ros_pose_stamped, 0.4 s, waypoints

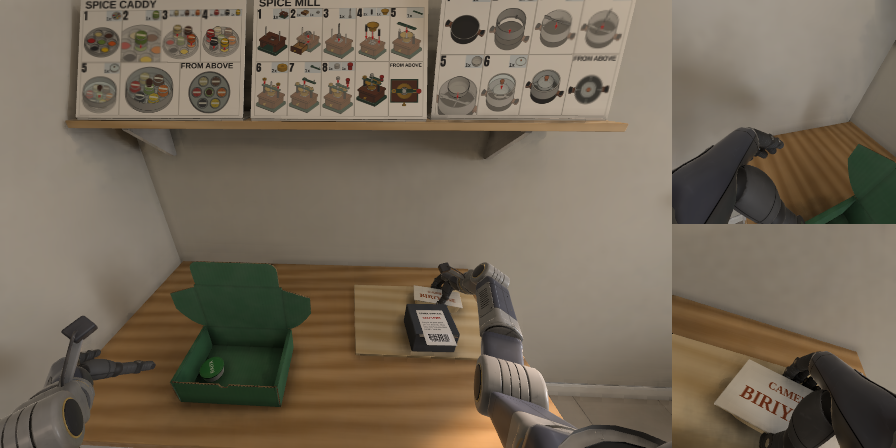R 620 -567 35, 18 30 -94, 86 -51 0, 63, tips 17 5 124, 21 84 125, 4 83 125, -13 82 121, -27 90 109. L 540 249 214, 63 -34 -70, -47 -88 0, 96, tips 15 12 123, 21 -106 124, 4 -106 125, -13 -107 122, -28 -104 102. Base. Camera 120 -32 673, 83 -29 -48, -33 -94 0
right_pose: {position: {x: 0.6198, y: -0.5666, z: 0.0347}, orientation: {x: -0.856, y: -0.487, z: -0.151, w: 0.086}}
right_gripper: {position: 0.0632}
right_thumb: {thumb_x: 0.0168, thumb_y: 0.0051, thumb_z: 0.1242}
right_index: {index_x: 0.0211, index_y: 0.0840, index_z: 0.1254}
right_middle: {middle_x: 0.0040, middle_y: 0.0826, middle_z: 0.1252}
right_ring: {ring_x: -0.0126, ring_y: 0.0819, ring_z: 0.1212}
right_little: {little_x: -0.0273, little_y: 0.0900, little_z: 0.1089}
left_pose: {position: {x: 0.5397, y: 0.2492, z: 0.2142}, orientation: {x: 0.894, y: -0.223, z: 0.378, w: 0.095}}
left_gripper: {position: 0.0960}
left_thumb: {thumb_x: 0.0151, thumb_y: 0.0120, thumb_z: 0.1231}
left_index: {index_x: 0.0211, index_y: -0.1057, index_z: 0.1242}
left_middle: {middle_x: 0.0040, middle_y: -0.1062, middle_z: 0.1253}
left_ring: {ring_x: -0.0125, ring_y: -0.1069, ring_z: 0.1215}
left_little: {little_x: -0.0281, little_y: -0.1044, little_z: 0.1022}
base: {forward: 0.0000, left: 0.0000, turn_left: 0.000}

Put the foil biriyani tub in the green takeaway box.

right_pose: {position: {x: 0.6203, y: -0.5622, z: 0.0526}, orientation: {x: -0.856, y: -0.486, z: -0.152, w: 0.086}}
right_gripper: {position: 0.0492}
right_thumb: {thumb_x: 0.0147, thumb_y: 0.0226, thumb_z: 0.1235}
right_index: {index_x: 0.0211, index_y: 0.0769, index_z: 0.1252}
right_middle: {middle_x: 0.0042, middle_y: 0.0767, middle_z: 0.1242}
right_ring: {ring_x: -0.0125, ring_y: 0.0794, ring_z: 0.1209}
right_little: {little_x: -0.0270, little_y: 0.0884, little_z: 0.1095}
left_pose: {position: {x: 0.5396, y: 0.2495, z: 0.2142}, orientation: {x: 0.894, y: -0.223, z: 0.377, w: 0.094}}
base: {forward: -0.0001, left: 0.0001, turn_left: 0.000}
